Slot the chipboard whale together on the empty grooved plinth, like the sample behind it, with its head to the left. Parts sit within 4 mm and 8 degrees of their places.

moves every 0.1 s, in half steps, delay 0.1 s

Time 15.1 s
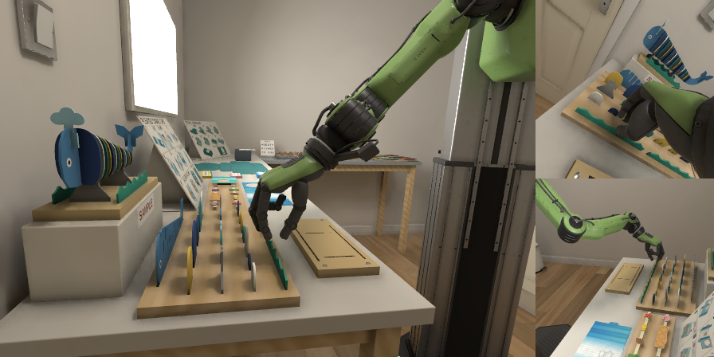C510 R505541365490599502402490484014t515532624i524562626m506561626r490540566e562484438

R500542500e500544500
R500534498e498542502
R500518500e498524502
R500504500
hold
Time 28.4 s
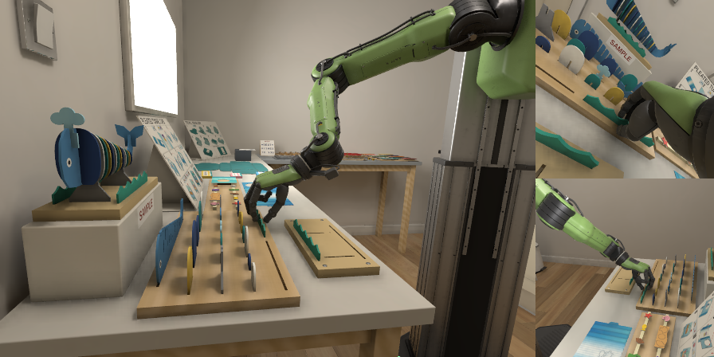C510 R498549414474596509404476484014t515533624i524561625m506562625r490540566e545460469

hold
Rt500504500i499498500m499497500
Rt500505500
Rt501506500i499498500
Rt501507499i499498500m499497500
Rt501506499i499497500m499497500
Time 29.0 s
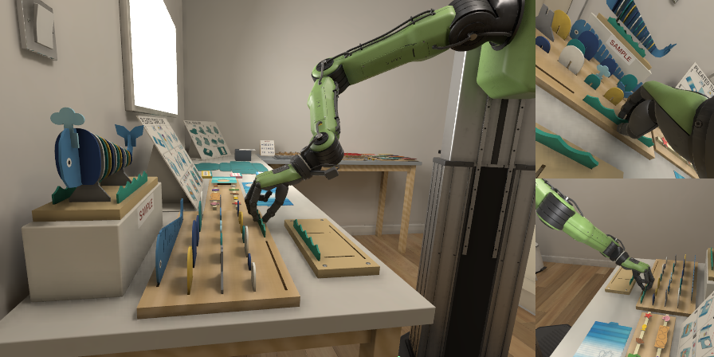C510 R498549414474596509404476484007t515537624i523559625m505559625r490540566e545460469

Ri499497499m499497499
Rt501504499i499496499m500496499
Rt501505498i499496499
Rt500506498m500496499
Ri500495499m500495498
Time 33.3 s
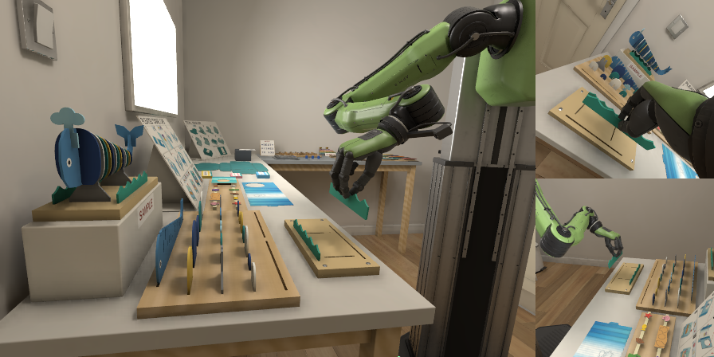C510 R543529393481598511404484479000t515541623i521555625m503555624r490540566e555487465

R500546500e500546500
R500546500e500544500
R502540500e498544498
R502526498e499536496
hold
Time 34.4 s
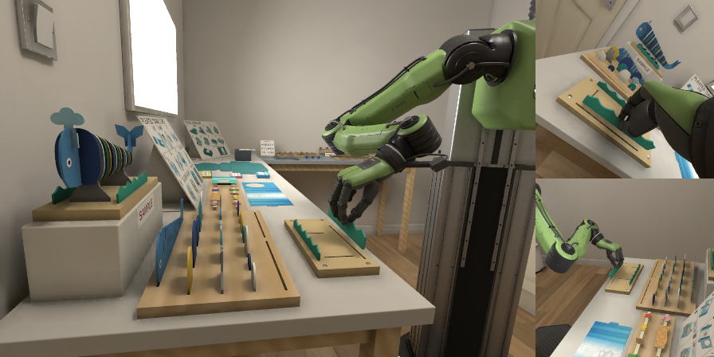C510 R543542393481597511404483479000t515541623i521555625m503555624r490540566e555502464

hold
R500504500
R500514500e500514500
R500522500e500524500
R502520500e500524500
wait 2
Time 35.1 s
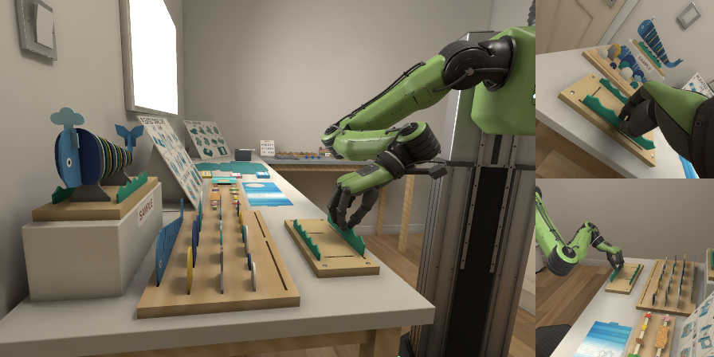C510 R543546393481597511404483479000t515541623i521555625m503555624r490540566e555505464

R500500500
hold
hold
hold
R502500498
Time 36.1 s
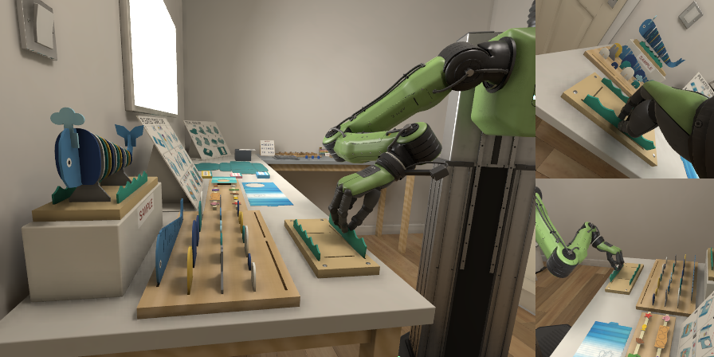C510 R544546392482598512404484479000t515541623i521555625m503554624r490540566e556507464

hold
R500502498
R498502498500500500500
R498502498
R498502498
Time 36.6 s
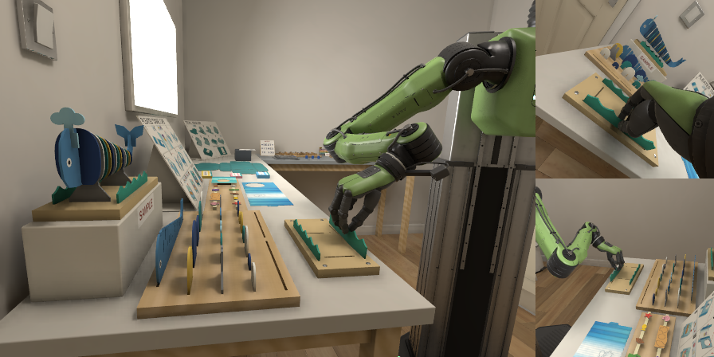C510 R544547392482598511403485479000t515541623i521555625m503554624r490540566e556508463

hold
R500500498
R500500498500500500500
hold
hold
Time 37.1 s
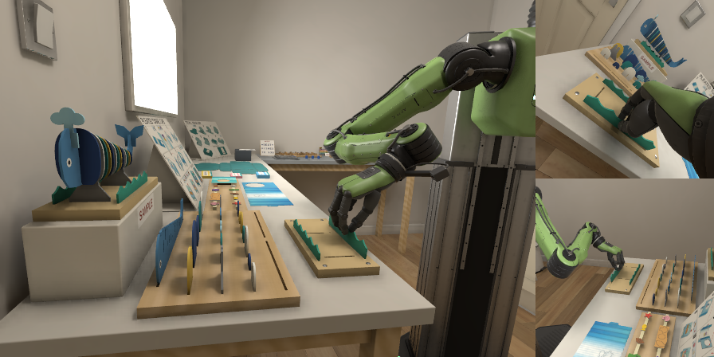C510 R544547391482598511403485479000t515541623i521555625m503554624r490540566e556508463

hold
R500506500e500506500
R500514500e500514500
R502516500e502514500
hold
hold
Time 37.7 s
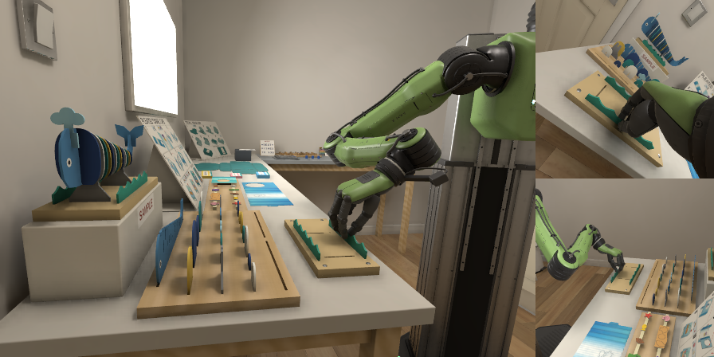C510 R544549391482598511403485479000t515541623i521555625m503554624r490540566e556510463

hold
Rt499499500i500502500m500502500
Rt500498499i499502500m500503500
Ri499502500
Rt501498499i499502500m500503500
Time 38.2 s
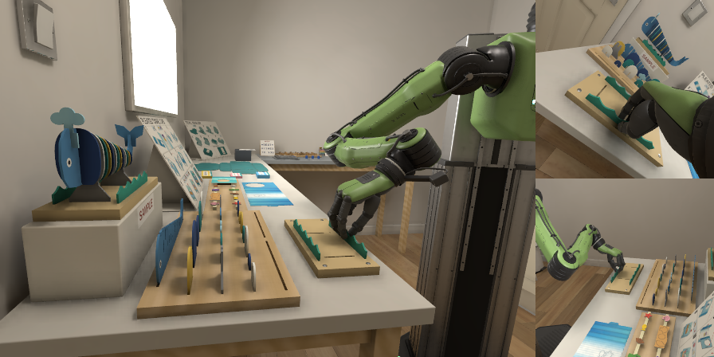C510 R544549391482598511403485479002t515539623i521557625m503557624r490540566e556510463

Rt499495500i500502500
Rt499494501i501502500m500503500
Rt498495502i501503501m500503501
Ri500503501
Rm501502501
Ri500501500
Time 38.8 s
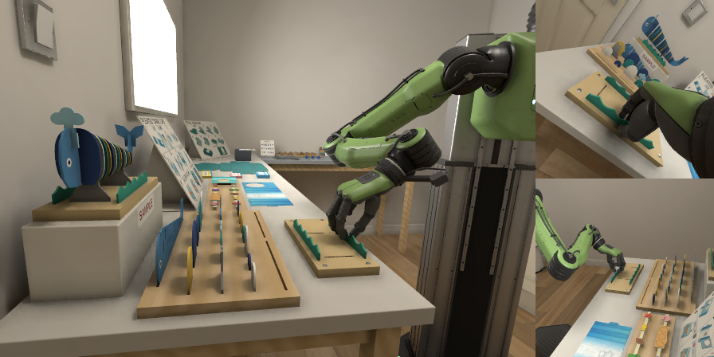C510 R544549391482598511403485479014t513532624i521561625m503562625r490540566e556510463

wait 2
R500496500
R500484500e500486500
R500468500e500470500
R500456500e500458498
R500446500e498454498
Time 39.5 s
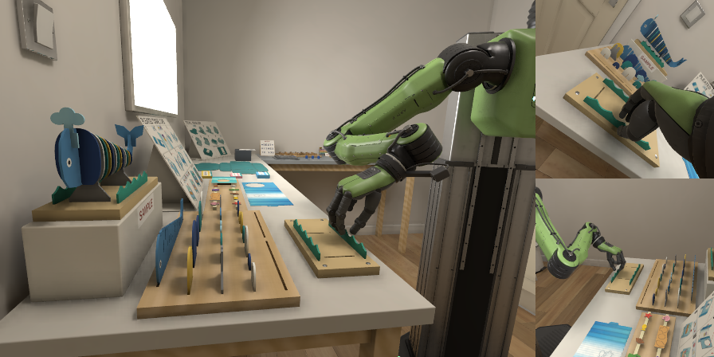C510 R544546391482598512403485479015t513532624i521562625m504562625r490540566e556507463

R500448500e498454498
R498452500e498454500
R498454500e500454500
R500454500e498454500
R500454502e500454500
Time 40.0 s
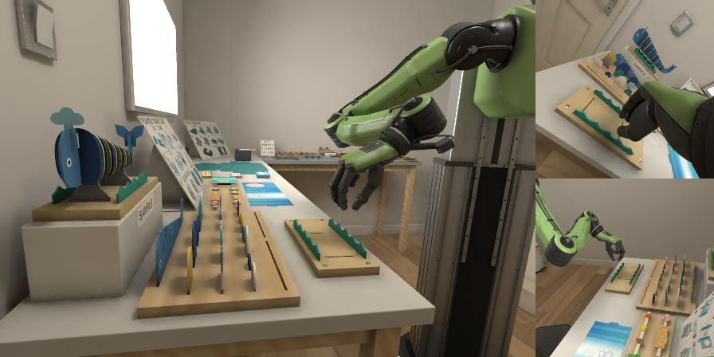C510 R544533391482598512403484479015t513532624i521562625m504562625r490540566e556495462

R500458502e500454502
R500470500e503458505
R500486500e504476503
hold
hold
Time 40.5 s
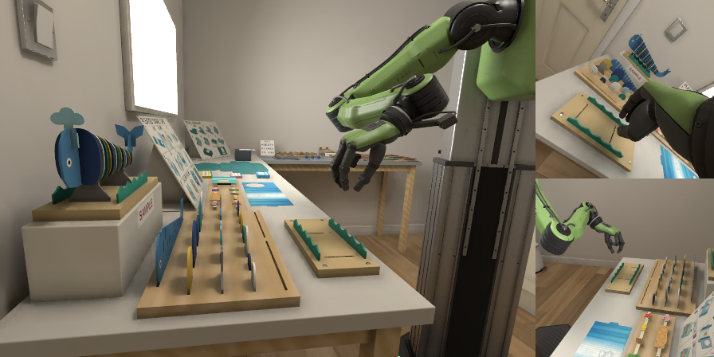C510 R544524391482598511403485479015t513532624i521562625m504562625r490540566e556484463

hold
hold
R479504480498500502500t502501500i503500500m502500500
R454510458495500503500t502500500i503499500m502499500
R429516438491500503500
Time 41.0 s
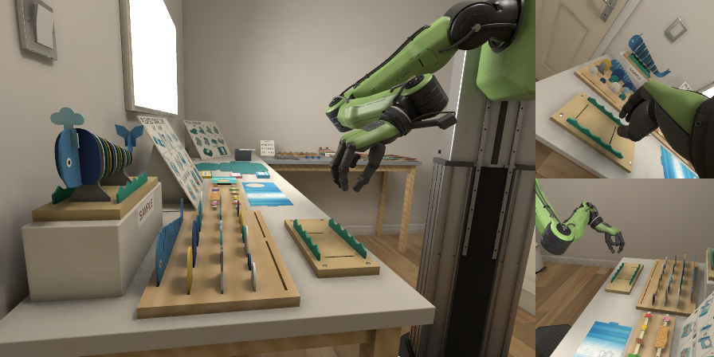C510 R542524390482598511403484479015t513532624i522562625m505562625r490540566e556485462

R415518427487500504500
R407516426485500504500
R403514427485500504500
R401512427486500502500
R400510429486500502500
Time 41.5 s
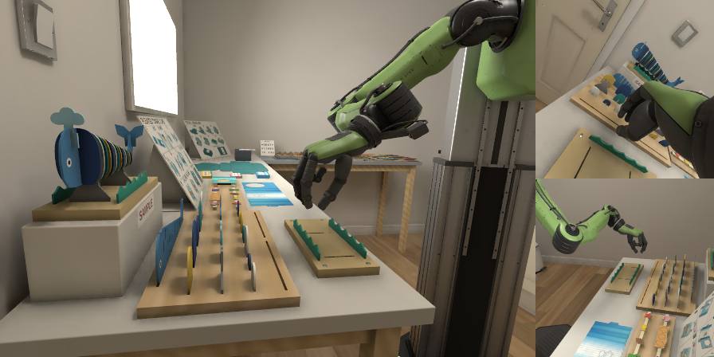C510 R520529371479598501404480481014t515532624i524561625m506562625r490540566e556489450

R398508430484500501500
R397506434483498503500
R410504444486498502500
R424502457488498502500
R446500471489500502500
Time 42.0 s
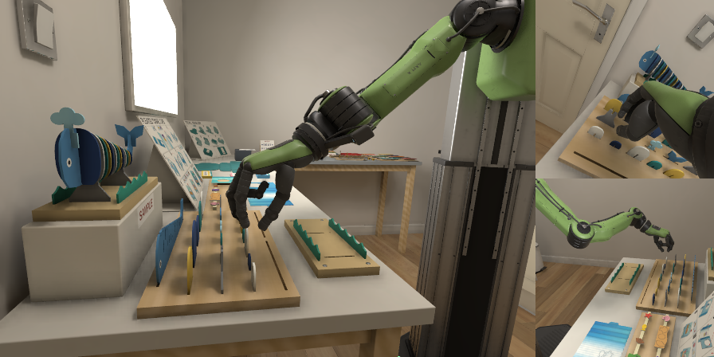C510 R494532352479597489404477483014t515532624i524561625m506562625r490540566e555491432

R464498482492500501500
R481498491
R492498499
hold
hold
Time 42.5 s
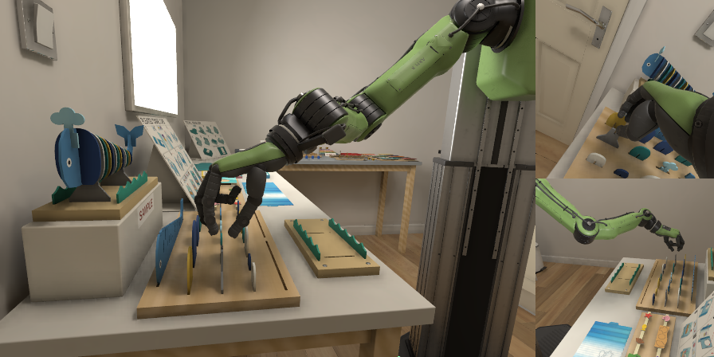C510 R486532347479596484404476484014t515532624i524561625m506562625r490540566e555490425

R500498500
hold
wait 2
R500504500
R500516500e500518502
R500534500e500536502
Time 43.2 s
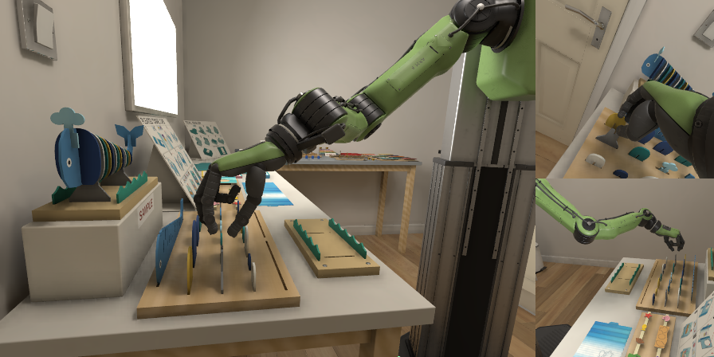C510 R485532347478596483404476484014t515532624i524561625m506562625r490540566e555489425

R500548500e500546502
R500554498e502546500
R502552498e502548500
R502544498e500546500
R500530500500500502500e497540504
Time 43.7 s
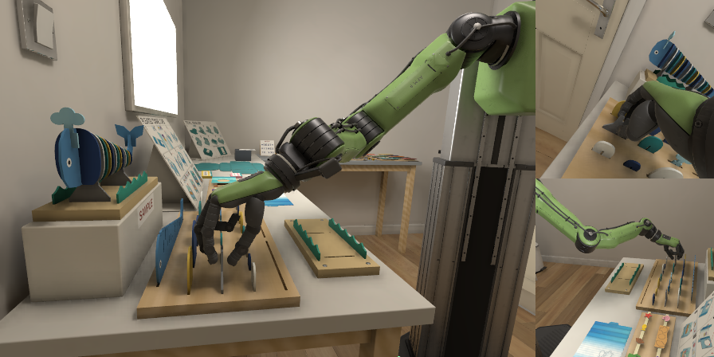C510 R486544347479596483404476484014t515532624i524561625m506562625r490540566e555501425

R500514500
hold
hold
hold
hold
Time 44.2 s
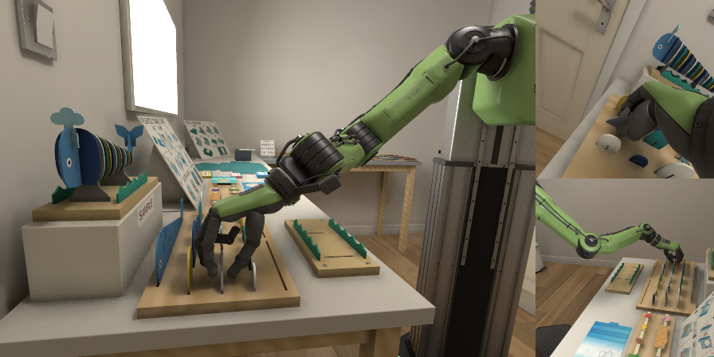C510 R486548347478596483404476484014t515532624i524561625m506562625r490540566e555506425

Rt500503500i498498500m499497500
Rt500505500
Rt500505500i498497500m499497500
Rt501506499i499496499m499497499
Rt501507499i499496499m499496499
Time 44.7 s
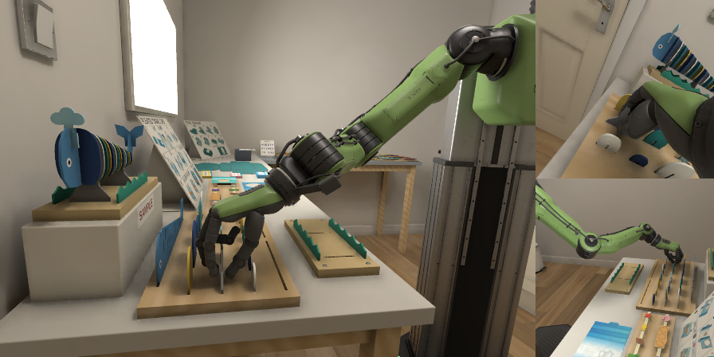C510 R486548347478596483404476484007t515536624i522559625m505559625r490540566e555506425

Rt501505499i499496499
Rt501505499i499496499m500497499
Rt501507498i500495498m500497499
Rt501510497i500495498m499497499
Rt501511496i500495498
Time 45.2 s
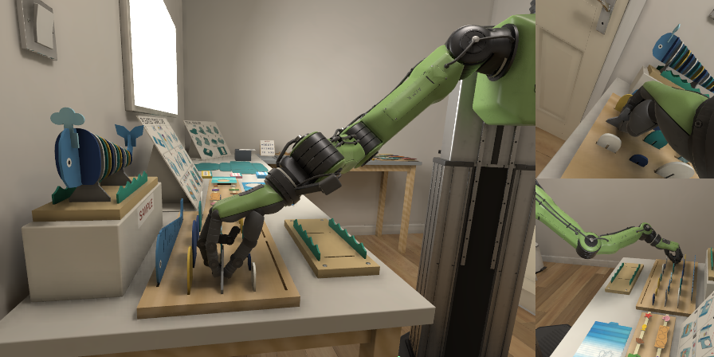C510 R486548347478596483404476484000t516540624i521555625m504556625r490540566e555506425

hold
Rt500511496m501497499
R500498500
R500490500e500490500
R500474500e500476500
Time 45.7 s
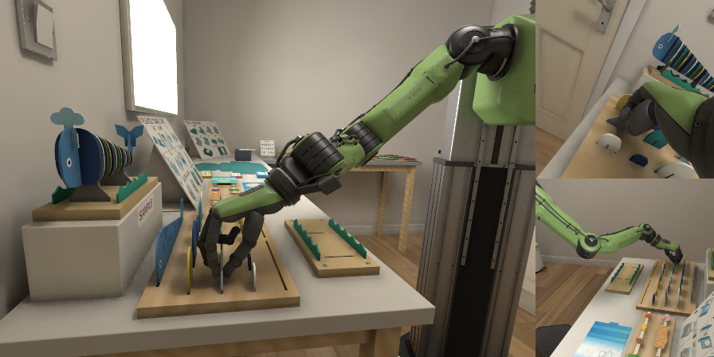C510 R486548347478596483404476484000t515542624i521556625m504556625r490540566e555506425

R500462500e500464500
R500464500e500464500
R500480502e500478500
hold
hold
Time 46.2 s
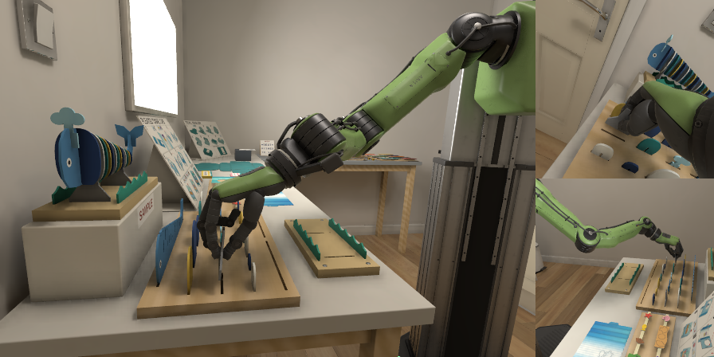C510 R486541347478596483404475484000t515542624i521556625m504556625r490540566e555499425

hold
hold
R516486503497488508500
R533474508493476517500
R552464515492462521500
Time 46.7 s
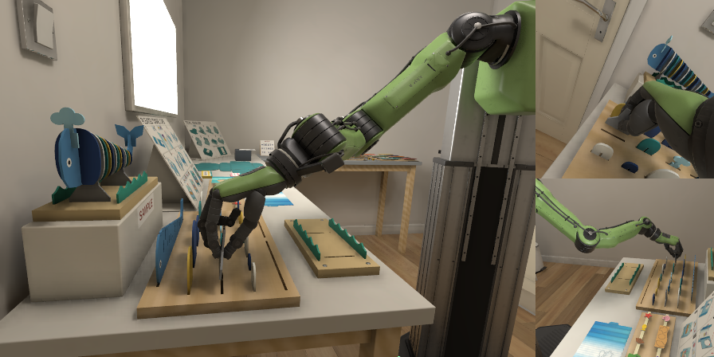C510 R486540347477595482405473482000t515542624i521556625m504556625r490540566e555499428

R568460519492452521500
R580476521493444515500
R585496522499440508500
R584512522504440501500
R580518521507440495500
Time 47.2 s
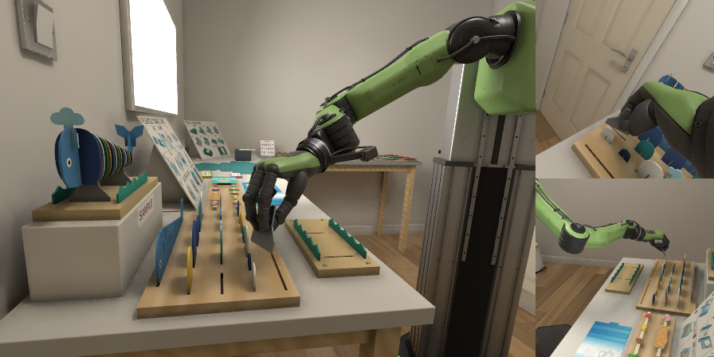C510 R504532352474590465427458446000t515542624i521556625m504556625r490540566e547485454

R574518520510442491500
R567518521510442489500
R559516524510442488500
R552514529510442488500
R545512534512442488500
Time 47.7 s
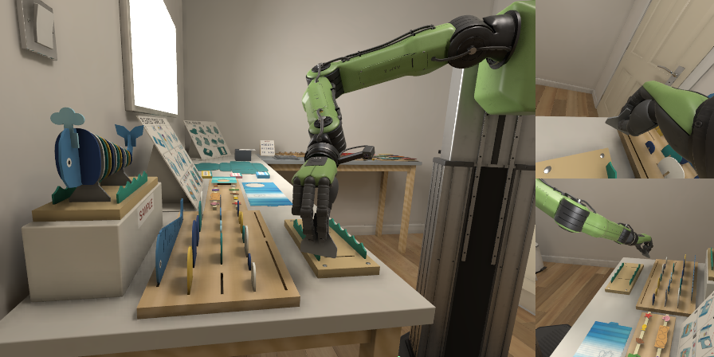C510 R524537357499594465464467413000t515542624i521556625m504556625r490540566e539463458

R540510541512444488500
R531508546510450489500
R523506546510458491500
R514504537507472495500
R508502526505482497500
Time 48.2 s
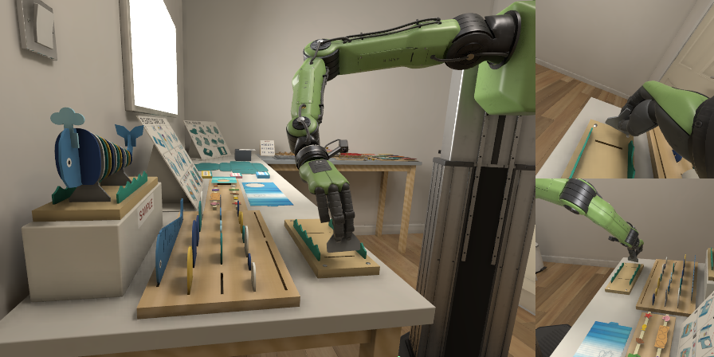C510 R534540369522595479506478403000t515542624i521556625m504556625r490540566e535451452

R504502515
R501502506502496498500
hold
hold
hold
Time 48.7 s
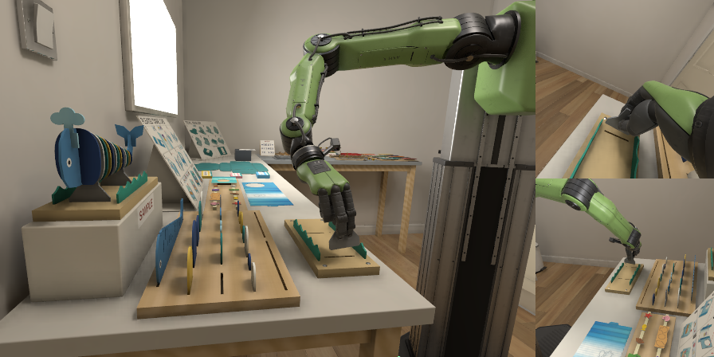C510 R536541373526595484514480403000t515542624i521556625m504556625r490540566e534449451

hold
hold
R502500502
R502502502502500500500
R502502502
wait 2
R500500500
hold
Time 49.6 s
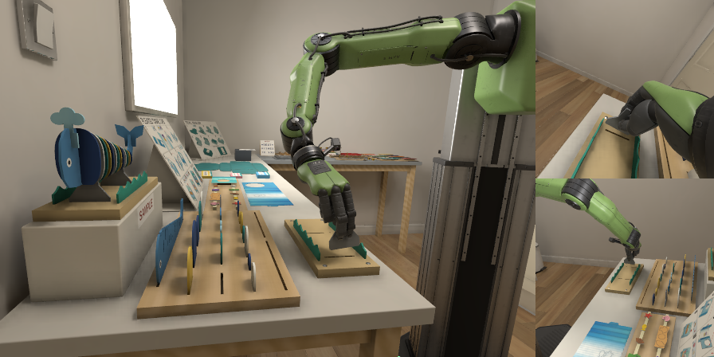C510 R536541373526595485514481403000t515542624i521556625m504556625r490540566e534449450

hold
R500504500
R500514500e500514500
R500522500e500522500
R500520498e500520500
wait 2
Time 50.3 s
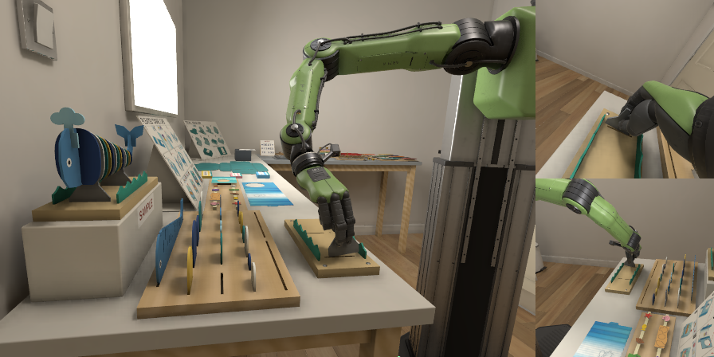C510 R536545373526595485514481403000t515542624i521556625m504556625r490540566e534452450

hold
hold
R500500502
R497500504
R495500503
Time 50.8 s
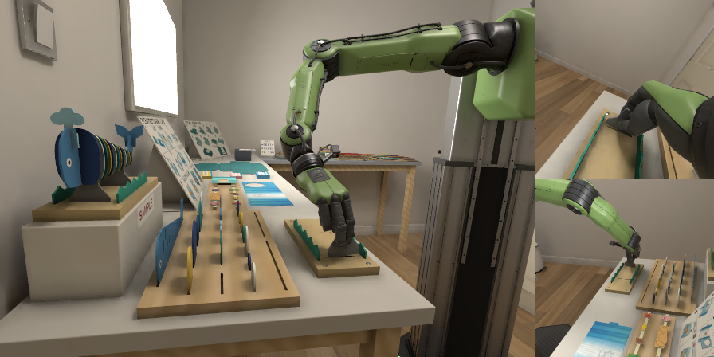C510 R536545373526595485514481403000t515542624i521556625m504556625r490540566e534453450

R495500503
R496500501
R496500501498500502500
R496500501
R497502504
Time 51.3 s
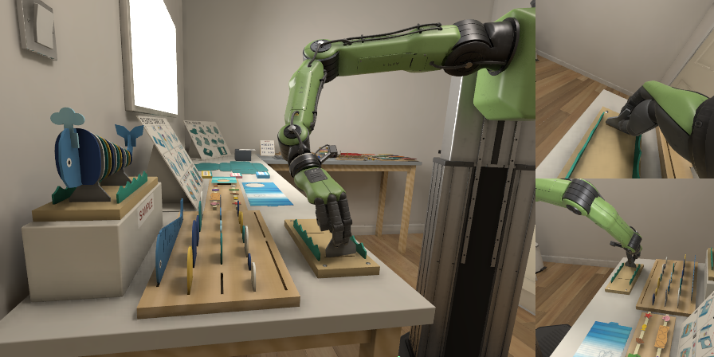C510 R535545374526595485514481403000t515542624i521556625m504556625r490540566e534453451

R500502502496500501500
R502502500494500501500
R500502500492500501500
R500502500492500501500
R498502500494500501500
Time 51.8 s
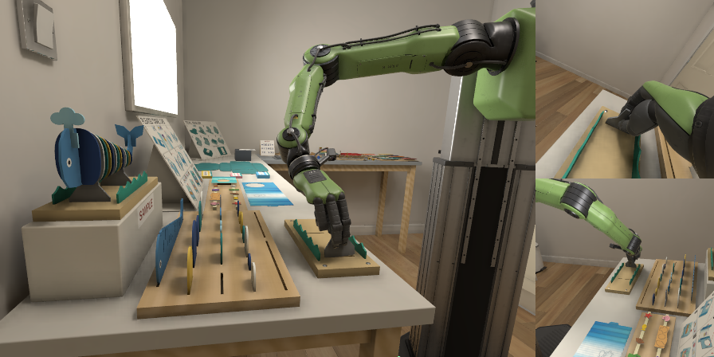C510 R534546374525595480514476404000t515542624i521556625m504556625r490540566e535456453

R498502502496500501500
hold
R500500500498500500500
hold
hold
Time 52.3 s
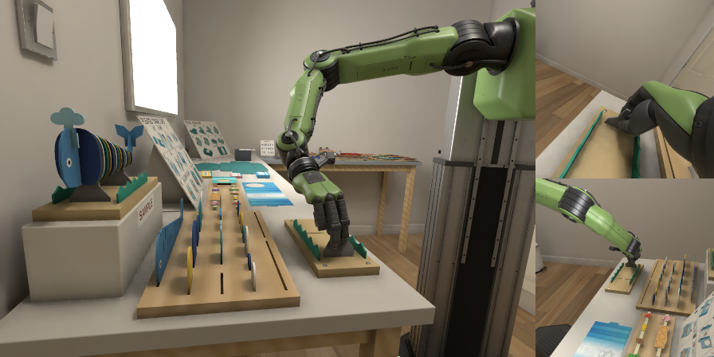C510 R534546374524594477515473405000t515542624i521556625m504556625r490540566e536458455

R500502500
R500508500e500508500
R500514500e500514500
R498512498
R496506499
